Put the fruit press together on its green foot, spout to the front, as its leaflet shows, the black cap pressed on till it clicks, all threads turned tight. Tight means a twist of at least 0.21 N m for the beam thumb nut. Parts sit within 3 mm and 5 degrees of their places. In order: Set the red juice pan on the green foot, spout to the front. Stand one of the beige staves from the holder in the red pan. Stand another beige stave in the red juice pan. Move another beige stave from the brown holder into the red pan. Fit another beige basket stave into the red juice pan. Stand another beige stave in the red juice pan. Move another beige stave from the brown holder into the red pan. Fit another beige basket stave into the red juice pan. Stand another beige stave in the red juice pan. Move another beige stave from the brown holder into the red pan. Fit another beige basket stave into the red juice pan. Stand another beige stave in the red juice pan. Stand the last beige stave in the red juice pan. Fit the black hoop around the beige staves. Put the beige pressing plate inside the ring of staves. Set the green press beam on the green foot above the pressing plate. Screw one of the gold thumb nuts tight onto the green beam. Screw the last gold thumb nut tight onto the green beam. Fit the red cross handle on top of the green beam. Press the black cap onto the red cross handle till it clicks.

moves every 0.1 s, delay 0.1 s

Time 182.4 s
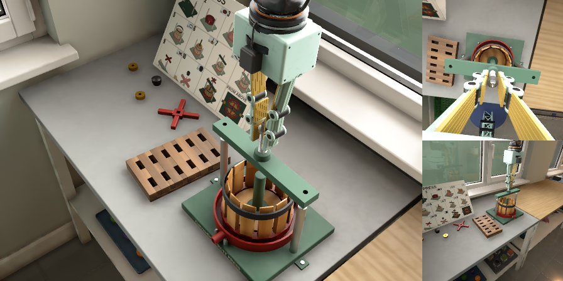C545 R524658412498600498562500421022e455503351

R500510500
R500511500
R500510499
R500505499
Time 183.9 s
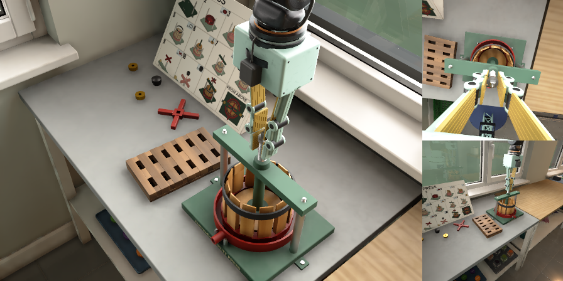C545 R524664412498600499562500421022e457505352

hold
hold
R499493500
R499482500
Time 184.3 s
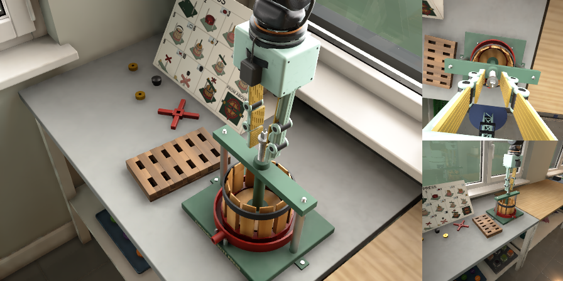C545 R524664412498600499562500421038e457505352

R499470500
R500463500
R498466505500499500500
R492476513500498501500
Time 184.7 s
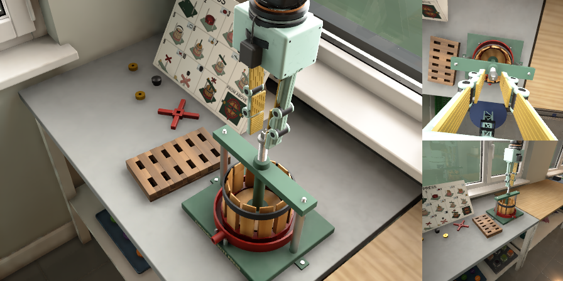C545 R524655412498600499562500421038e453500349

R484486527500496501500
R476493542500494500510
R470497551500493500500
R468501556501493500500
